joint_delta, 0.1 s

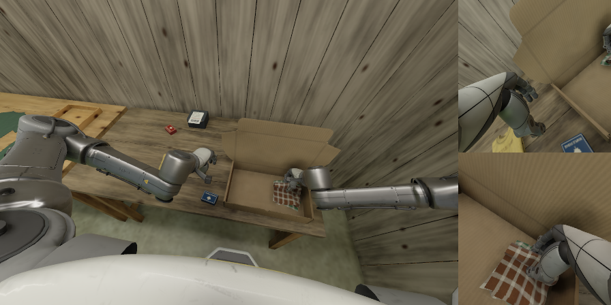R joints 56 61 -105 119 16 -53 108, 500 -221 41, -19 9 -98, 98 -2 -20, 22, tips 15 32 134, 25 70 135, 7 70 135, -12 70 131. L joints 55 61 -98 144 3 -79 100, 458 147 183, 8 -2 -100, -98 19 -9, 57, tips 13 -15 134, 25 -87 136, 7 -87 135, -12 -88 131. Torso joints 839. Base. Head 9 52. Camera 130 11 731, 61 9 -79, 15 -99 0

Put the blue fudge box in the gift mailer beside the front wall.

R483500507501459486514506t499497500i500503500m500503500r500503500 L500500500500500500500501t500500500i500500500m500500500r500499500 B500500500
